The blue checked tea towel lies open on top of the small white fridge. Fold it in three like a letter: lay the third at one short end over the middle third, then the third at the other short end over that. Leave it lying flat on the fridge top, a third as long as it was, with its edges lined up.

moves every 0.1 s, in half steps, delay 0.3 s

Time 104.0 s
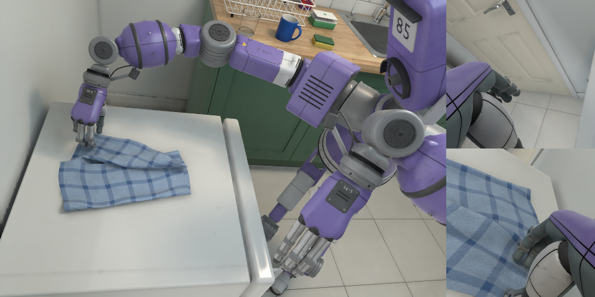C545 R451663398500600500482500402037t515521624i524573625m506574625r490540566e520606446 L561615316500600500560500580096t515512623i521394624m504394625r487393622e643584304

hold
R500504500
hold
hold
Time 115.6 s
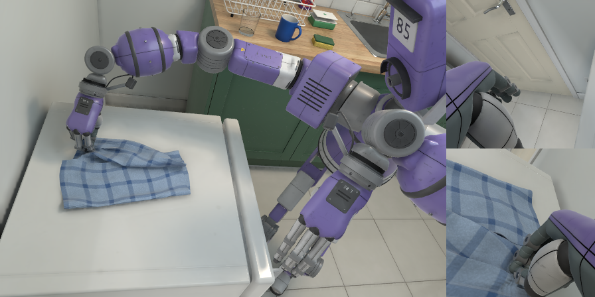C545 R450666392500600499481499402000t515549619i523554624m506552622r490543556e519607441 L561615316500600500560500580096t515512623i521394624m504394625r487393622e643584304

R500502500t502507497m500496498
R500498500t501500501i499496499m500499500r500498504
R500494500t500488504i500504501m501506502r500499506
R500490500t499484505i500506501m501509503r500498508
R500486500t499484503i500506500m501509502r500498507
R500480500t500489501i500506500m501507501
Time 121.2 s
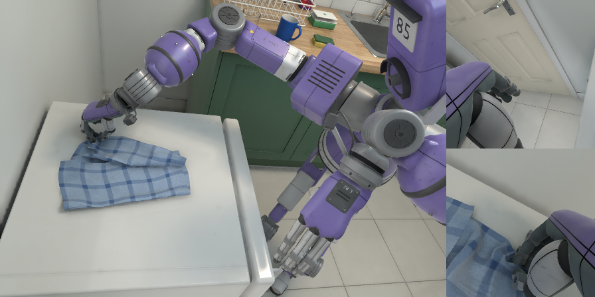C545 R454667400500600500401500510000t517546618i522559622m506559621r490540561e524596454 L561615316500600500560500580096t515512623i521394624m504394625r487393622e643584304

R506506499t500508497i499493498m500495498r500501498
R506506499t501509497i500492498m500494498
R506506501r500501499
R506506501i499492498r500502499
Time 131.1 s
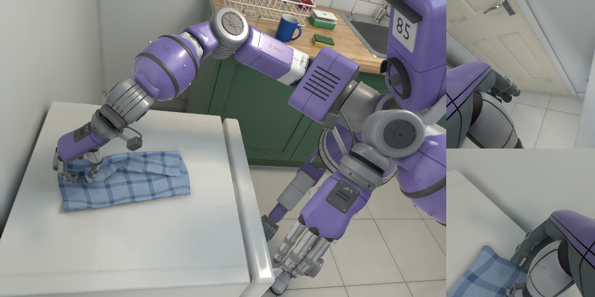C545 R456653359500600500407500464020t515530625i524565625m506564625r490540566e522588428 L561615316500600500560500580096t515512623i521394624m504394625r487393622e643584304

R496500532498462502500t500505499i500498500m500498500r500500499
R496504532498462502500t501511497i499496499m500495498r500500497
R496508532500462500500t500498500i500499500m500500501r500499500
R497510530500460500500m500501501r500500501
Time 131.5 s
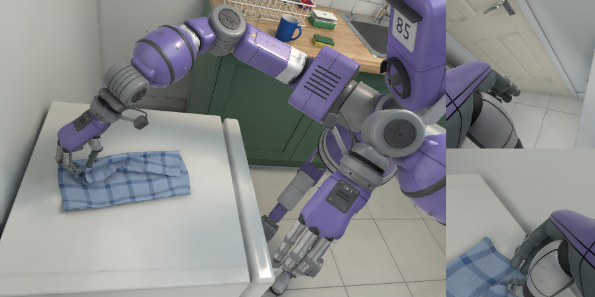C545 R455652366499600499421499438011t515535624i524561625m506561625r490540566e521593440 L561615316500600500560500580096t515512623i521394624m504394625r487393622e643584304

R497514528500460500500
R497518528498460502500
R498522522498462502500t500499501
R498524520500462502500
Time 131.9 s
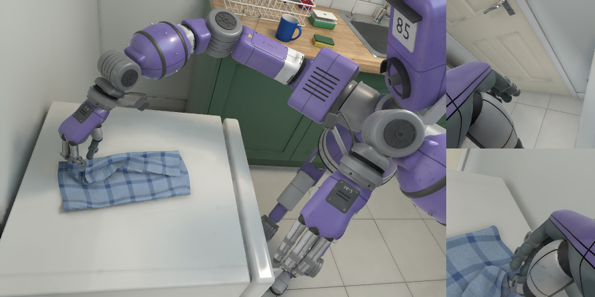C545 R454653371500600498438498421009t515536623i523560625m506560625r490540565e521597444 L561615316500600500560500580096t515512623i521394624m504394625r487393622e643584304

R499526514500460502500
R500530512500460502500
R499528508500466500500
R499524504500472500500
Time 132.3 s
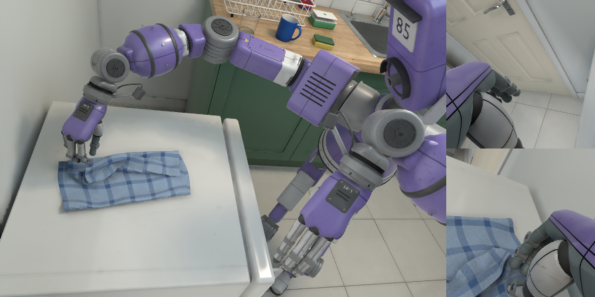C545 R454657376500600496462496407013t515533624i523560625m506561626r490540566e520602444 L561615316500600500560500580096t515512623i521394624m504394625r487393622e643584304

R500518502500478500500
R500512502500484500500
R500506500
hold
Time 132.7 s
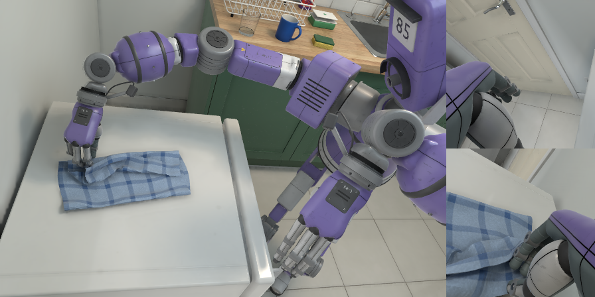C545 R454663378500600496487496401012t515533625i523560625m506561626r490540566e519607437 L561615316500600500560500580096t515512623i521394624m504394625r487393622e643584304

R500502500
hold
hold
R501502496500498502500
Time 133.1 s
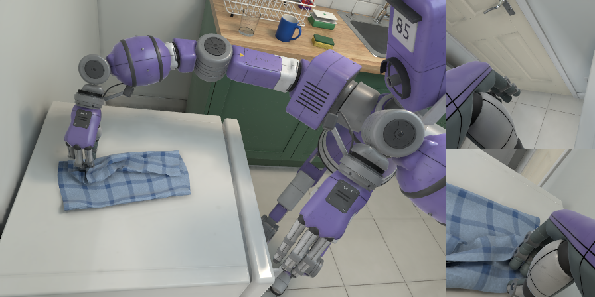C545 R454664378500600496494496400012t515533625i523560625m506561626r490540566e518609433 L561615316500600500560500580096t515512623i521394624m504394625r487393622e643584304

R501506492
hold
R498504498
hold
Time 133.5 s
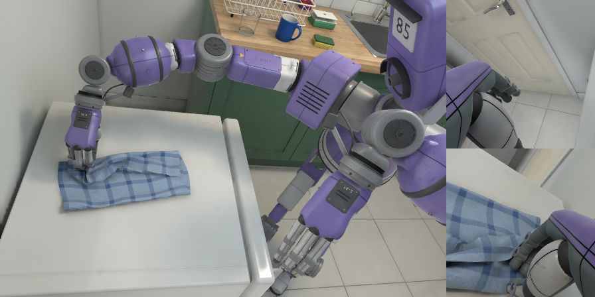C545 R454665378500600495495495400012t515533625i523560625m506561626r490540566e518609433 L561615316500600500560500580096t515512623i521394624m504394625r487393622e643584304

R500504500t500498500i500503501m500503500
R500504498t500497500m500504500
R501502494
R499504492t500493500i500505500m500506500
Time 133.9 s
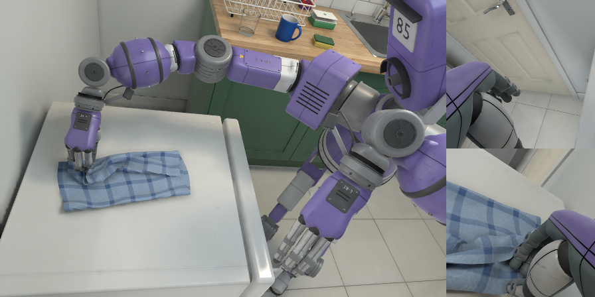C545 R454666377500600495495495400013t515533625i523560625m506561625r490540566e518609432 L561615316500600500560500580096t515512623i521394624m504394625r487393622e643584304

R499504492t500495500i500504500m500502500
R499502492t500492499i500509499m500505500
R499502494i501506499m500501500
R499504494t500491500i500507500m500505500
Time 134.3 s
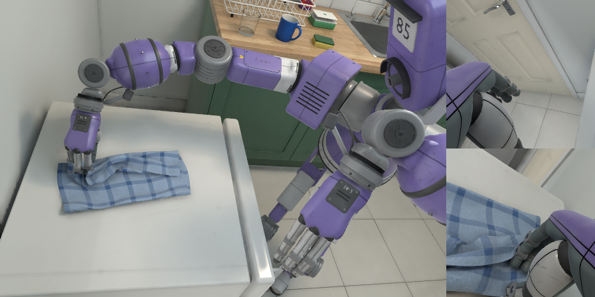C545 R454666376500600495495495400023t515528624i523565626m506566625r490540566e518609431 L561615316500600500560500580096t515512623i521394624m504394625r487393622e643584304

R499502494i500503500m500504500
R499502492t500490500i500504500m500508500
R499504492i500502500
R499502494t501490500i500505500m500506500
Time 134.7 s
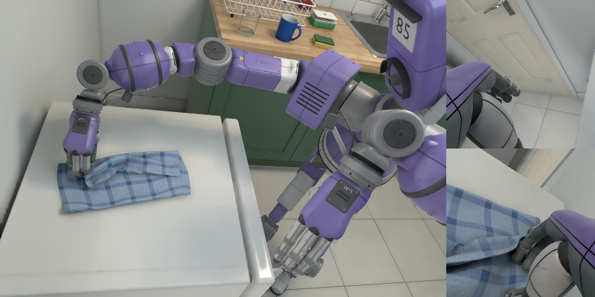C545 R454666375500600495495495400034t515522624i524572625m506569625r490540566e518610429 L561615316500600500560500580096t515512623i521394624m504394625r487393622e643584304

R499502494
R499502494t501491500i500506500m500505500
R499502492
R499502492t501493500i500505500m500505500
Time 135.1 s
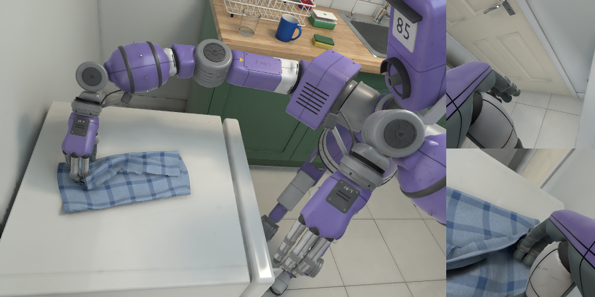C545 R454666373500600496495496400050t515512624i524577625m506577625r490540566e518610427 L561615316500600500560500580096t515512623i521394624m504394625r487393622e643584304

R499502494t501494500i500504500m500504500
R499502494t501494500i500505500m500505500
R499502494i500505500m500504500
R499502492t500494500i500505500m500505500
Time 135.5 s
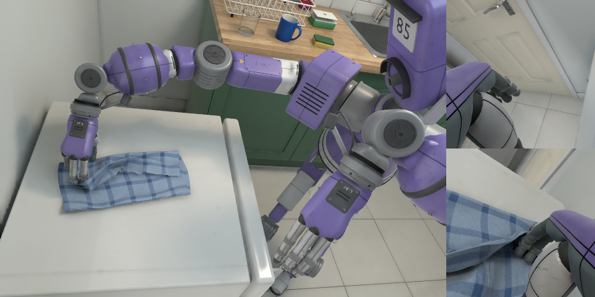C545 R454666371500600496495496400061t515506623i524582625m506582625r490540566e518610426 L561615316500600500560500580096t515512623i521394624m504394625r487393622e643584304

R498502491i500504500m500504500
R498502491t501494500i500505500m500506500
R499502492t500497500
R499502494t500495500i500507500m500508500
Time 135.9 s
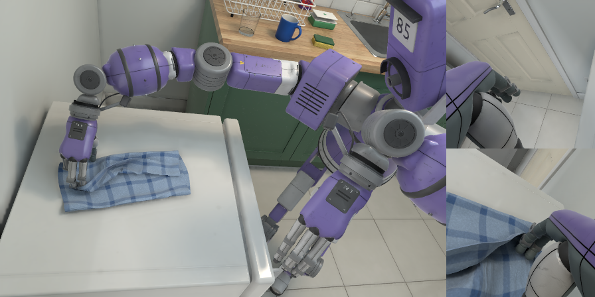C545 R453666370500600496495496400073t515499624i524588625m506588625r490540566e519611423 L561615316500600500560500580096t515512623i521394624m504394625r487393622e643584304

R499502494t500498500m500504500
R499502492t500495500i500506500m500505500
R499502492t500497500m500502500
R499502492t500495500i500507500m500505500
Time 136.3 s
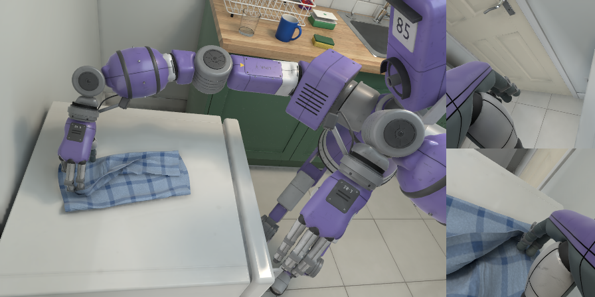C545 R453666368500600496495496400084t516495624i524594625m506594625r490540566e519611422 L561615316500600500560500580096t515512623i521394624m504394625r487393622e643584304

R499502494t500498500m500503500
R499502494t500496498i500507498m500506500
R497502493i500502499
R498502491t500496498i500503499m500506500
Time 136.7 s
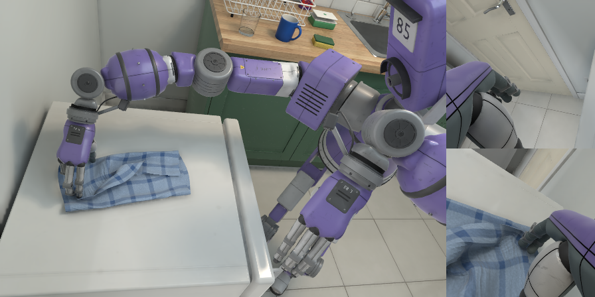C545 R453666367500600496495496400096t515490624i524602625m507599625r490540566e519611419 L561615316500600500560500580096t515512623i521394624m504394625r487393622e643584304

R499500492i500501500
R501500496t500499500
R500502498t500503501
Rt500503502
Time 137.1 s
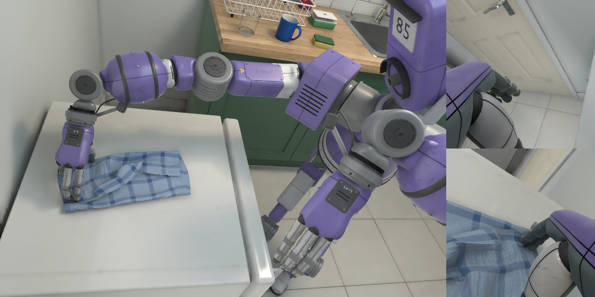C545 R453666365500600496495496400096t515485621i524606624m507605625r490540566e519612416 L561615316500600500560500580096t515512623i521394624m504394625r487393622e643584304

hold
Rt500503501
Rt500504501
hold
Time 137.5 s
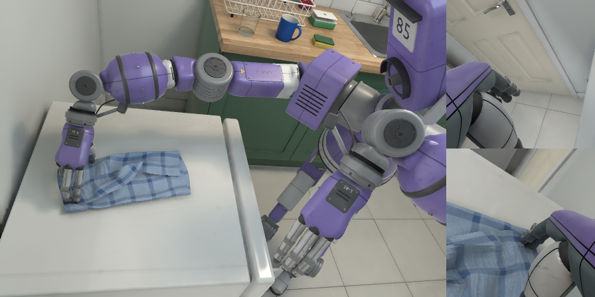C545 R453666365500600496495496400096t515485622i524606624m507606625r490540566e519613416 L561615316500600500560500580096t515512623i521394624m504394625r487393622e643584304

hold
Rt500503501
Rt500504501
Rt501504501
Rt501504501
Rt501504501
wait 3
Rt500503500
hold
hold
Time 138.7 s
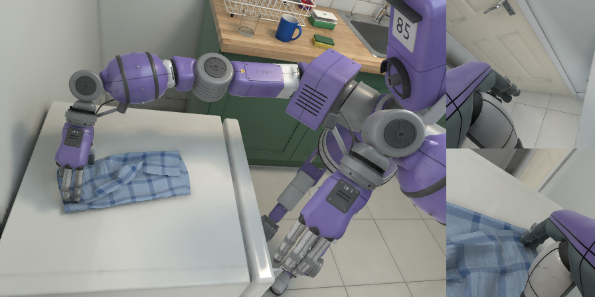C545 R453666365500600496495496400096t515490623i524606624m507607625r490540566e519612416 L561615316500600500560500580096t515512623i521394624m504394625r487393622e643584304

hold
hold
Rt501502501
hold
hold
Rt501501500
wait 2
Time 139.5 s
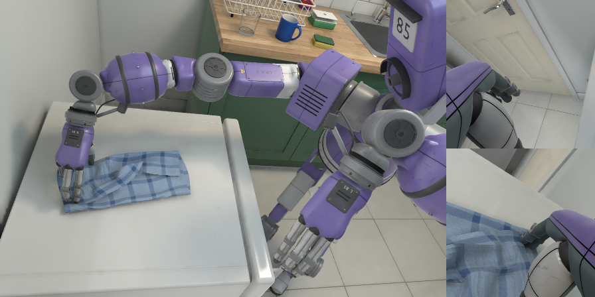C545 R453666365500600496495496400096t515491623i524606624m507607625r490540566e519612416 L561615316500600500560500580096t515512623i521394624m504394625r487393622e643584304

hold
hold
Rt501502501
hold
hold
Rt501501500
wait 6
Rt501502501
hold
hold
Rt501501500
hold
hold
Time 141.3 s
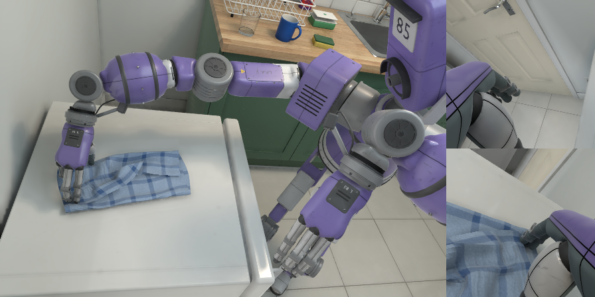C545 R453666365500600496495496400096t515491623i524606624m507607625r490540566e519612416 L561615316500600500560500580096t515512623i521394624m504394625r487393622e643584304

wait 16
R500488500
R500474500t500510503i500493501m500497500
R498462502t499515502i500488501m500491500
R502456502t499516501i500485501m500488500
R513464508500494500500i500488500m500488500
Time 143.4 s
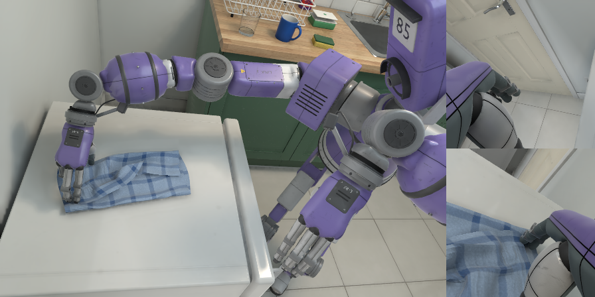C545 R453664365500600496495496400096t516492623i524606624m507606625r490540566e519611417 L561615316500600500560500580096t515512623i521394624m504394625r487393622e643584304

R527474519500488500500t500508499i500488500m500488500
R546484535500482500500t500508500i500488500m500488500
R567486545500476500500t500510500i500488500m500488500
R578488553500472500500t500509500i500488500m500488500
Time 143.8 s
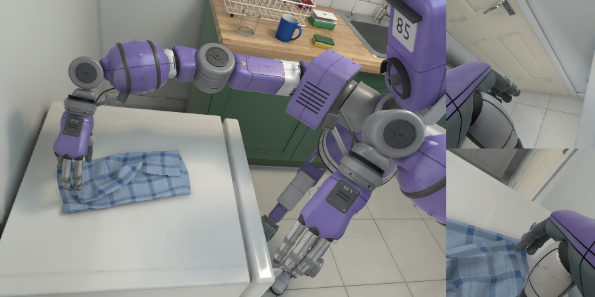C545 R454657365500600496496496400069t515508625i524590625m507594625r490540566e519607420 L561615316500600500560500580096t515512623i521394624m504394625r487393622e643584304

R580492553500470498500t500509500i500488500m500488500
R578494553500470498500t500509500i500488500m500488500
R578496553500470498500t500509500m500488500
R578500553500472498500t500509500i500494500m500489500
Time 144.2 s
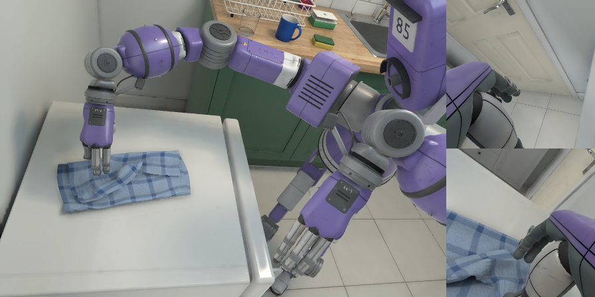C545 R469654375499600496515496401040t515520625i524573625m507577625r490540566e521603446 L561615316500600500560500580096t515512623i521394624m504394625r487393622e643584304

R576502553500472498500t500504499i500497499m500498499
R567504547500474498500t501512496i499491498m499495498r500500498
R554506538500478498500t500502500i500499500m500498500r500500501
R540512528500484498500t500505499i500498500m500496500r500500499
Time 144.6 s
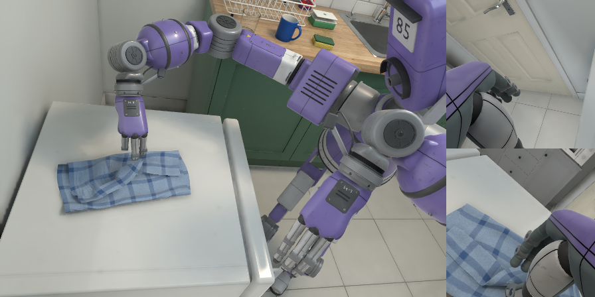C545 R483653385500600496533496406019t515529625i524563626m507564625r490540566e525605459 L561615316500600500560500580096t515512623i521394624m504394625r487393622e643584304

R527514519500488498500t501510497i499496499m500494498r500500498
R514510511t500499500i500501500m500500501r500500501
Rt499494502i501504501
Ri501505501r500500502
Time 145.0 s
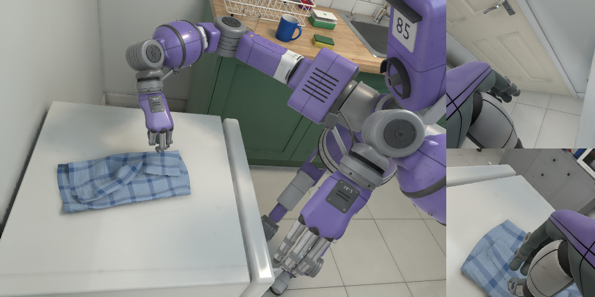C545 R496655394501600496548496412007t515537623i523558625m506560625r490540565e530610469 L561615316500600500560500580096t515512623i521394624m504394625r487393622e643584304

hold
Rt500502500i500498500m500497499
R504504501t501504499i500498500m500498499
R510510502t501511497i499495499m500495498r500500498
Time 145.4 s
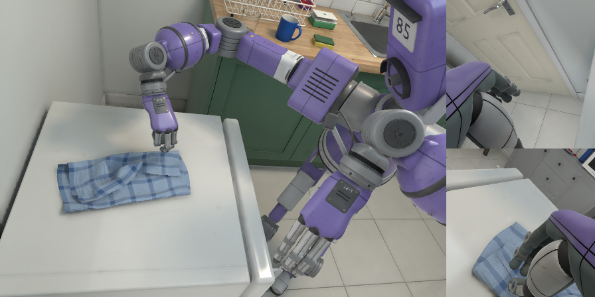C545 R497656395502600496549496413011t515534624i524560625m506560625r490540566e530610470 L561615316500600500560500580096t515512623i521394624m504394625r487393622e643584304

R513520505500502500500t500501500i500499500m500499500r500500499
R513528505500504500500t500506498i499497499m500497499r500500498
R511528504t499496502i500501501m500501501r500500501
R508524503500502498500t500501500i500499500m500499500
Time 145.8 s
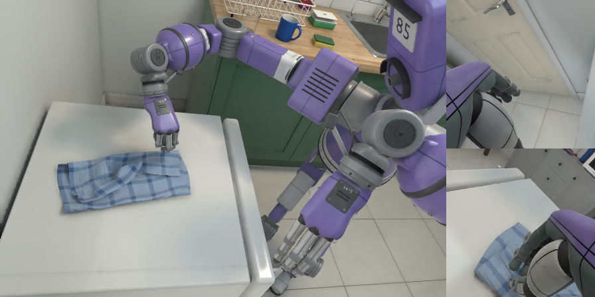C545 R498657395502600496549496413002t516540623i523557625m506557624r490540565e530611470 L561615316500600500560500580096t515512623i521394624m504394625r487393622e643584304

R504520501500502498500t500495502i501501501m500502501
R500514500t500497501
R500506500
R500502500
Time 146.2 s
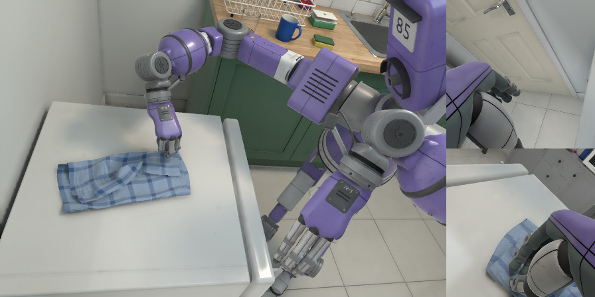C545 R500663396503600496547496412002t515539623i523557625m506556625r490540566e532612472 L561615316500600500560500580096t515512623i521394624m504394625r487393622e643584304

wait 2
R500502498
R501506496500502502500
R503508496
R502506500
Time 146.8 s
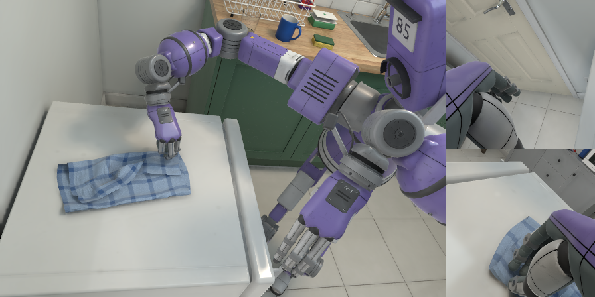C545 R500664396503600496547495412006t515536624i524557626m506558625r490540566e532612472 L561615316500600500560500580096t515512623i521394624m504394625r487393622e643584304

R500504500
hold
R500502498t500497500i500503500m500503500
R503504496t500496500i500504500
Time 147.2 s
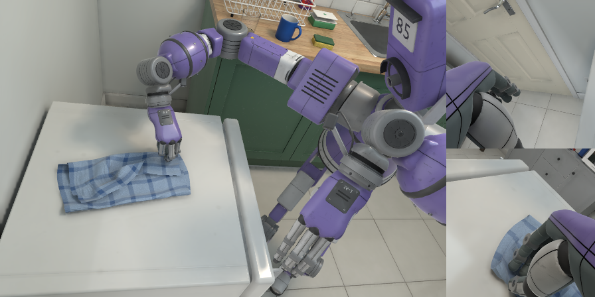C545 R500665395502600496546496411006t515536624i524557626m506558625r490540566e532613473 L561615316500600500560500580096t515512623i521394624m504394625r487393622e643584304

R503502494t500494500i500507500m500505501
R503502492t500494500i500507500
R503502492t500493500i500508500m500504500
R503502494t500492500i500508500m500505500
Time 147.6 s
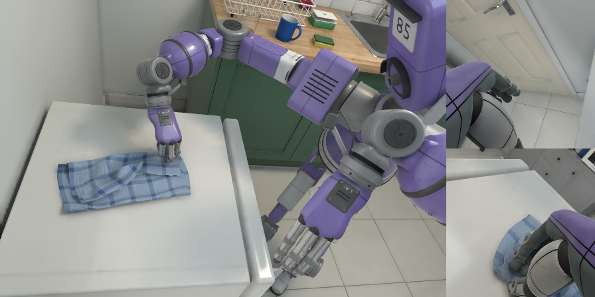C545 R500666395502600496546496411009t515535624i524558625m506559625r490540566e532613472 L561615316500600500560500580096t515512623i521394624m504394625r487393622e643584304

R503502494t501491500i500508500m500507500
R503502492t501491500i500507500m500508500
R503502492t501491500i499508500m500509500
R503502494m500508500
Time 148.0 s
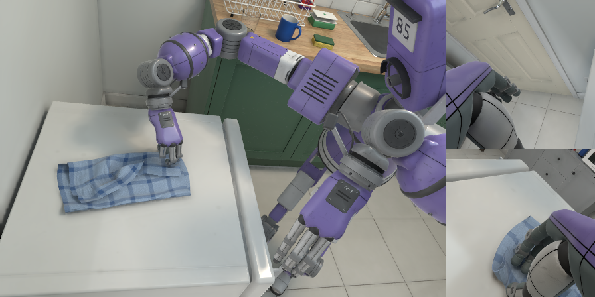C545 R501666393502600496546496411024t515527624i524568625m506565625r490540566e531612472 L561615316500600500560500580096t515512623i521394624m504394625r487393622e643584304

R503502494t500492500i500507500m500509500
R503502492m500504500
R503502492t500492500i500505500
R503502494t500493500i501500500
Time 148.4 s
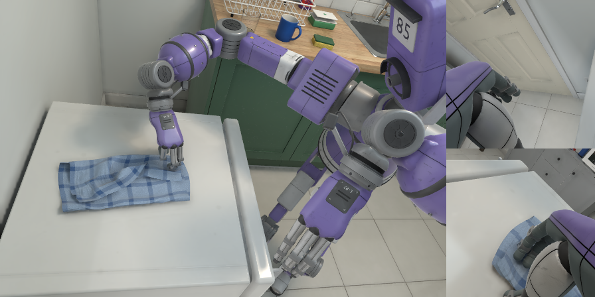C545 R502666392502600496546496411041t515519624i523576625m506574625r490540566e531612471 L561615316500600500560500580096t515512623i521394624m504394625r487393622e643584304

R503502494t500492500i501501501m500503501
R503502494m500503500
R503502492t500492500i500503500m500506500
R503502492t500495500i500503500m500505500
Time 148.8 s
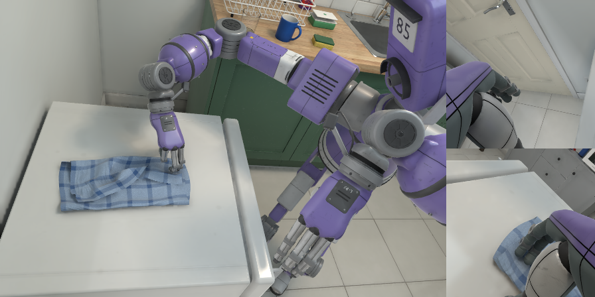C545 R503666390502600496546496411052t515512624i524580625m506578625r490540566e530612471 L561615316500600500560500580096t515512623i521394624m504394625r487393622e643584304

R503502492t500494500i500506500m500506500
R503502494i500506500
R503502494t500495500i499508499m500506500
R503502494i499506499m500504500
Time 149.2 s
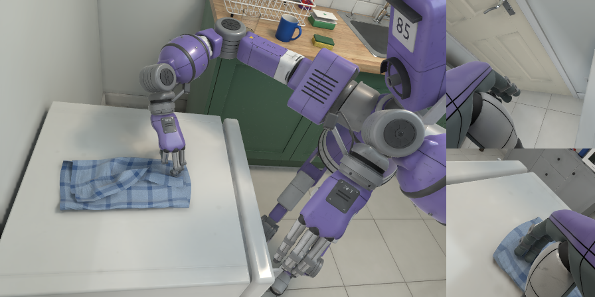C545 R503666389502600496546496411063t515505624i524583625m506583625r490540566e530611470 L561615316500600500560500580096t515512623i521394624m504394625r487393622e643584304

R503502492t500495500i500505500m500505500
R503502492i500501500
R503502494t499496499i500502500m500505500
R503502494t499497500i500502500m500505500
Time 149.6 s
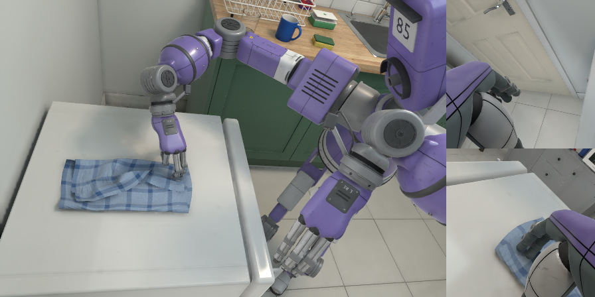C545 R504666388502600496546496411075t515500624i523591625m506589625r490540566e530611469 L561615316500600500560500580096t515512623i521394624m504394625r487393622e643584304

R505502493t499496500i500505500m500508500
R505502493m500507500
R503502492t500498500i500504500m500507500
R503500492t500498500i500503500m500507500
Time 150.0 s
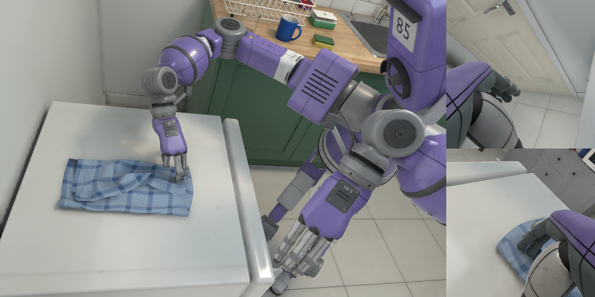C545 R505666386502600496546496411086t515494623i523595625m506594625r490540566e529611469 L561615316500600500560500580096t515512623i521394624m504394625r487393622e643584304

R503502492t500497499i500502501m499508500
R503502494i500502500
R503502494t501498499i500504499m500506500
R503502492i500505498
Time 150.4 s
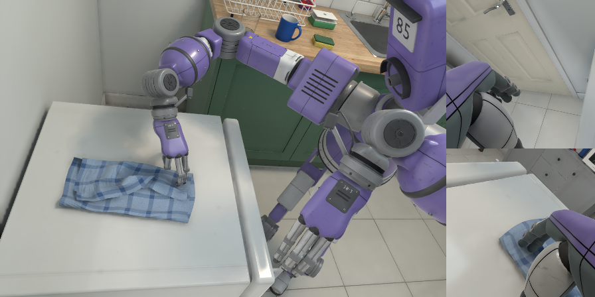C545 R506666385502600496546496411096t514489623i523600625m506603625r490540566e529610468 L561615316500600500560500580096t515512623i521394624m504394625r487393622e643584304

Rt501500500
Rt501502501i500502500
Rt501503501
Rt501505501i500499501m500499500
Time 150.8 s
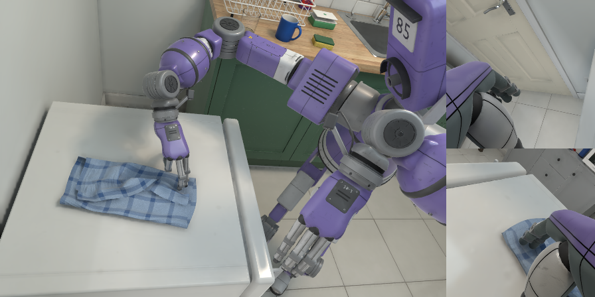C545 R506666384502600496546496411096t515487622i523605624m506610625r490540566e529610467 L561615316500600500560500580096t515512623i521394624m504394625r487393622e643584304

Rm500498500
Rm500497500
hold
Rm500497500
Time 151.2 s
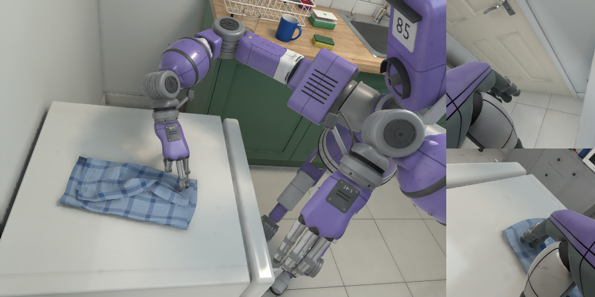C545 R506666383502600496546496411096t516489623i523606624m506610625r490540566e529610467 L561615316500600500560500580096t515512623i521394624m504394625r487393622e643584304

Rt500502500
Rt499502500
hold
hold
Rm500498500
hold
hold
Rm501499501
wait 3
R500502500
Rm500500501
Rm499500500
Rt499501501
hold
hold
Rt499501500m501501500
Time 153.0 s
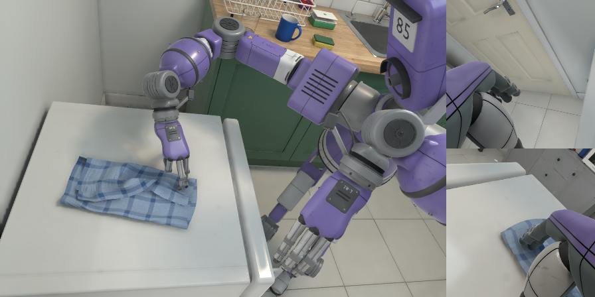C545 R506666383502600496546496411096t516491623i523604625m506606626r490540566e529610467 L561615316500600500560500580096t515512623i521394624m504394625r487393622e643584304

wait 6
Rt500501500
Rm499500499
Rt500502501
hold
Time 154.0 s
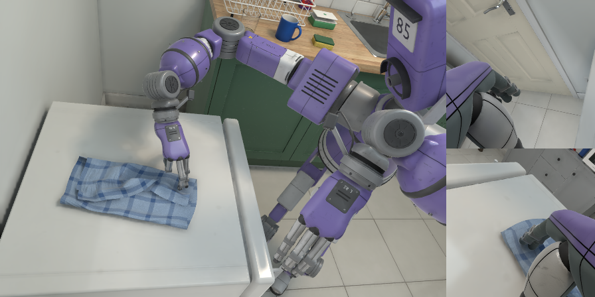C545 R506666383502600496546496411096t515491623i523604625m506606625r490540566e529610467 L561615316500600500560500580096t515512623i521394624m504394625r487393622e643584304

Rm500500501
Rt500501500
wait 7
Rm501500500
hold
hold
Rm500500499
hold
hold
hold
Rm500500501
hold
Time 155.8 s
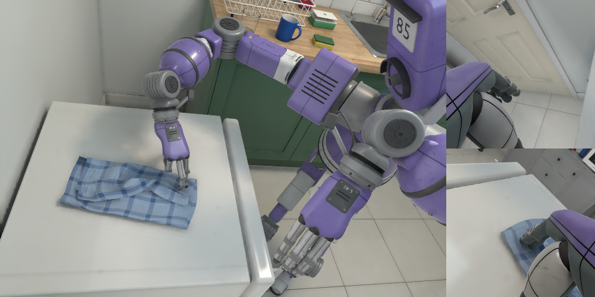C545 R506666383502600496546496411096t515492623i523604625m506606625r490540566e529610467 L561615316500600500560500580096t515512623i521394624m504394625r487393622e643584304

hold
hold
hold
hold
hold
Rm499499500
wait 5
Rt501500500
hold
Rm501500500
hold
R500500500
R500490500
R500476500t499507503i500498501m500498500
R500462500t499513502i500492501m500492500
R500456500t499514501i500488501m500488500
R496466499t500507499i500489500m500488500
